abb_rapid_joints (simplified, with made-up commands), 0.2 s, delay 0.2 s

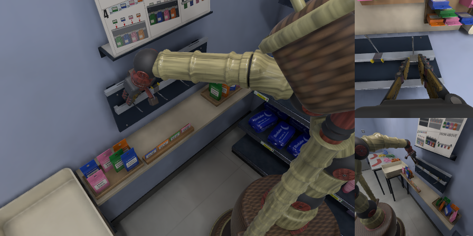R joints -49 -6 32 76 -16 49 33, 509 468 300, 48 24 -84, -42 91 2, 25. Torso joints 23. Base. Camera -162 466 935, 62 -16 -77, -29 -96 -3
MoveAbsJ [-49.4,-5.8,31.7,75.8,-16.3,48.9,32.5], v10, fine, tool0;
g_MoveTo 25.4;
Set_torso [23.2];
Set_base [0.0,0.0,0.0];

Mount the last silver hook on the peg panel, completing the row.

MoveAbsJ [-49.0,-4.1,30.7,74.3,-14.5,51.4,30.9], v40, fine, tool0;
g_MoveTo 17.5;
Set_base [-0.1,0.1,0.0];
